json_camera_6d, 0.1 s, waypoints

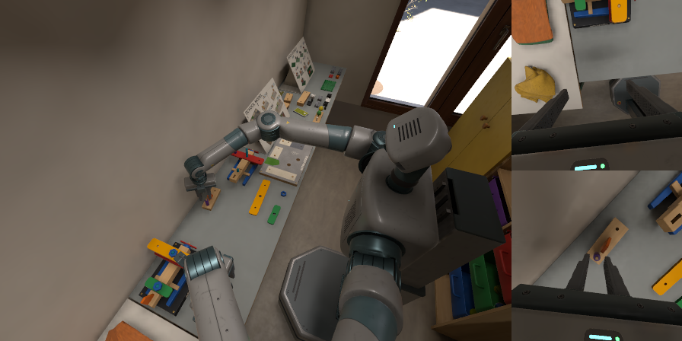R -244 127 1155, -3 55 84, 97 -17 14, 32. L -102 365 681, 1 65 76, 36 -71 60, 128. Base. Camera 1052, 0 -65 -76
{"right": {"position": [-0.244, 0.127, 1.155], "rotation": [-0.221, -0.821, 0.527, 0.975, -0.170, 0.144], "gripper": 0.032}, "left": {"position": [-0.102, 0.365, 0.681], "rotation": [-0.932, -0.273, 0.240, 0.364, -0.709, 0.604], "gripper": 0.128}, "base": [0.000, 0.000, 0.000]}

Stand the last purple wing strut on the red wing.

{"right": {"position": [-0.244, 0.145, 1.176], "rotation": [-0.221, -0.821, 0.527, 0.975, -0.170, 0.144], "gripper": 0.032}, "left": {"position": [-0.102, 0.365, 0.682], "rotation": [-0.932, -0.274, 0.239, 0.363, -0.709, 0.605], "gripper": 0.128}, "base": [0.000, 0.000, 0.000]}
